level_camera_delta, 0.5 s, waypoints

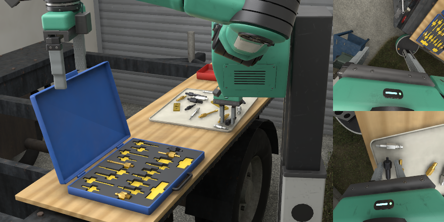R 224 804 1905, -1 100 -5, -90 1 43, 34. L -192 277 917, 0 100 0, 15 0 99, 110. Base. Camera 827, -1 37 93, 100 4 0

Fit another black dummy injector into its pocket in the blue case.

R500500499500500500466 L500500500500500500500 B500500500
